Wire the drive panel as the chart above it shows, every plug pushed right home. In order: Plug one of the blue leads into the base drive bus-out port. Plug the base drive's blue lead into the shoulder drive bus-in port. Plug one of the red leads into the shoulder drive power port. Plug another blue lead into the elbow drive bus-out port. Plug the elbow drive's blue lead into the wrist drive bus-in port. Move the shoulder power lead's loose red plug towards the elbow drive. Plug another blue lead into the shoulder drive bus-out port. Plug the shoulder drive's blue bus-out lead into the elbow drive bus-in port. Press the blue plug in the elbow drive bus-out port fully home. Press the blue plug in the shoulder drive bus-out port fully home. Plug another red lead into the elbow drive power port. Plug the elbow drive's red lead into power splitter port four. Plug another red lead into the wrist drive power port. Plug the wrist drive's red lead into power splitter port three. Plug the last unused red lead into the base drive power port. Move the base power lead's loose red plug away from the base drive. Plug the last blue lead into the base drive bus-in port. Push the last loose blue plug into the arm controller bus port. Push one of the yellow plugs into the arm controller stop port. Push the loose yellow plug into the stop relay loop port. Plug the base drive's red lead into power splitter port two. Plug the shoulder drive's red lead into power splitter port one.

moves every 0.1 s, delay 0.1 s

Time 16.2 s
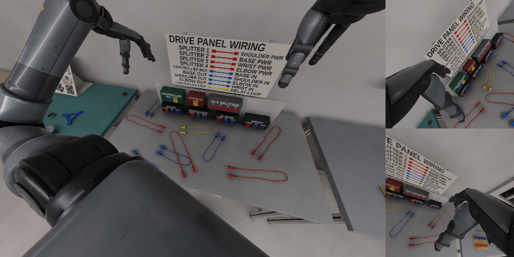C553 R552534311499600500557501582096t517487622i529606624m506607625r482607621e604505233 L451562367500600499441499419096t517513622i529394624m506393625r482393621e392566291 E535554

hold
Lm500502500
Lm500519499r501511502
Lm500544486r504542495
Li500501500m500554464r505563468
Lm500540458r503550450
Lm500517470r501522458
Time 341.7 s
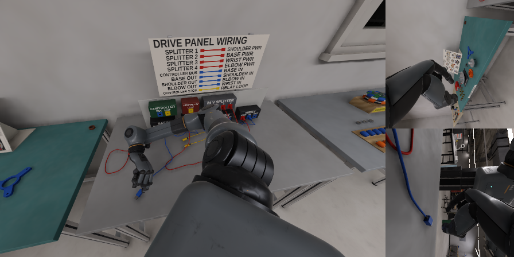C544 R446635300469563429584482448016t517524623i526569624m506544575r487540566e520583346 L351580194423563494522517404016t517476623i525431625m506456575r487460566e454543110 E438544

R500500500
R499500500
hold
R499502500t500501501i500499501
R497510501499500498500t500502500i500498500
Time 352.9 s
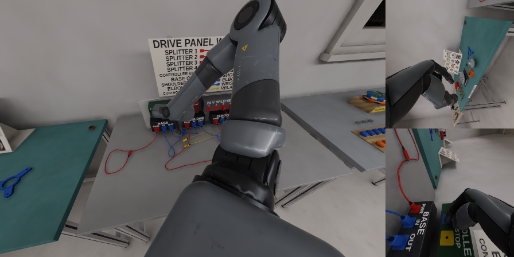C544 R456611389478564573404473495000t513557613i523534613m506546562r486543557e536512335 L351580195423563494522518404016t517476623i525431625m506456575r487460566e453543110 E438544

Rt504483509i501513508m500499510
Ri501508505
R499504507t503484506
R499506508t502486505
Rt502488505
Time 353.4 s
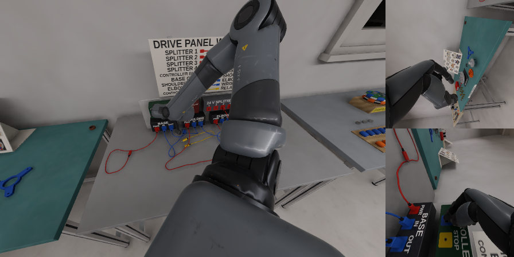C544 R455610389478564574404473495000t514553618i523544623m506544574r487540566e536512336 L351580195423563494522518404016t517476623i525431625m506456575r487460566e453543111 E438544

Rt501489505i500507503
Rt501489504
R500502503500500500500t500489504
Rt501495501i500494498m500499500r500500499
Rt503512492i498478487m500500497r500500497
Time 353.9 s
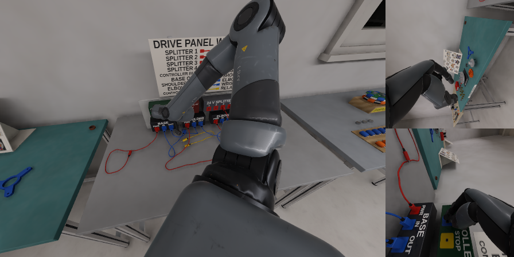C544 R455611388478564574404473494000t512551618i523545623m506544574r487540566e536513335 L351580195423563494522518404016t517476623i525431625m506456575r487460566e454543110 E438544

Rt506525482i498467473m500500497
Rt505524484i498472475m500500497r500500497
Rt505521486i499481481m500500498r500500497
R498500501t503511493i500494494m500499500r500500499 L500500500
Rt498490503i502520510m500498502r500500502
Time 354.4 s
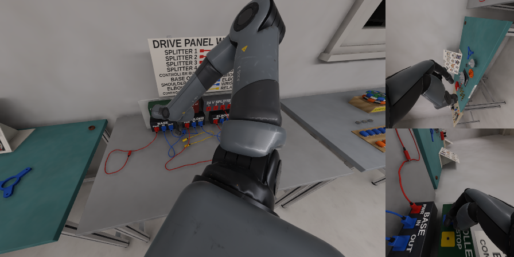C544 R455612389478564574404473495000t511557612i522526610m506547571r487540562e536513335 L351580194423563494522517404016t517476623i525431625m506456575r487460566e453543110 E438544

Rt499468509i503539516m500498503r500500505
R500500500t498464509i504542513m500500501
Rt496467507m500499502
R501500502t502478504i501512501
R504499494t505486503i500502500 L500500502
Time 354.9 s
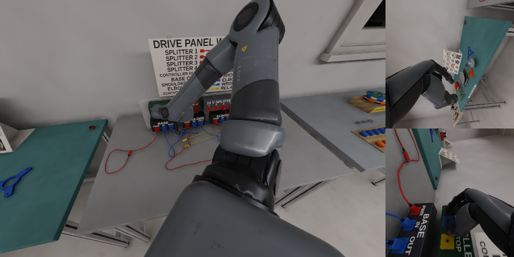C544 R455611388478564574404473495017t511524621i526571626m506545574r487540567e536513336 L351580194423563494522518404016t517476623i525431625m506456575r487460566e454543110 E438544

R506496481t508492502
R506493470t503503500i500498499
R506492467500500500500t499508500e488480484
R505493472t498508500e476478482
R504496480e475482484
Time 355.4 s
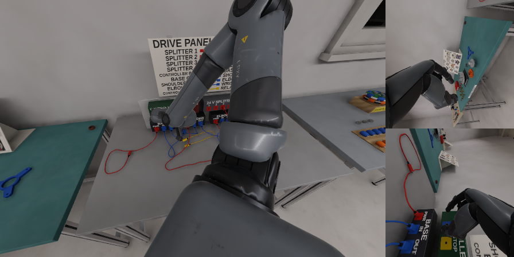C544 R457609376478564574404473495021t516520623i526570625m506544575r487540567e533506330 L351580194423563494522517404016t517476623i525431625m506456575r487460566e453543110 E438544

R503499489t500503500i500499500e486490491
Re496497497
R501500500t501501500
hold
hold
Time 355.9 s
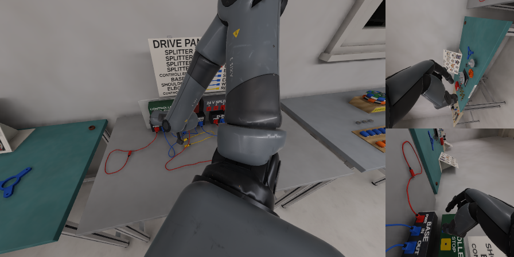C544 R458608372478564573404473495017t516523623i526569625m506544575r487540567e526501325 L351580194423563494522517404016t517476623i525431625m506456575r487460566e453543110 E438544

hold
hold
hold
R500500500
hold
hold
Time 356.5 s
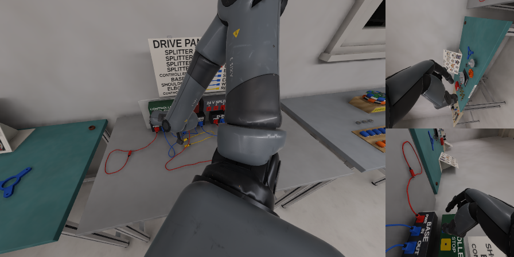C544 R458608372478564573404473495017t516523623i526569625m506544575r487540567e526501325 L351580194423563494522517404016t517476623i525431625m506456575r487460566e453543110 E438544

hold
R498500499499499500500
R494502494497496501500
R487505487495493502500
R479508478492489502500
R473508470490486503500
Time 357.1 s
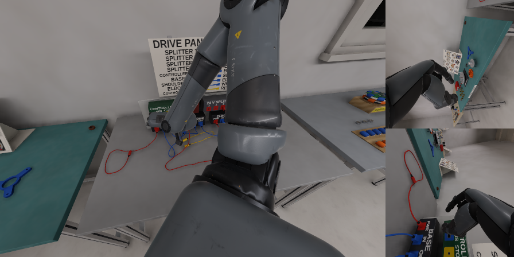C544 R454610367472568568405471489017t516523623i526569625m506544575r487540567e528502327 L351580194423563494522517404016t517476623i525431625m506456575r487460566e454543110 E438544

R469506463488482504500
R467503458487479504500
R467499454487477503500
R469494453489476503500
R473489456491476503500
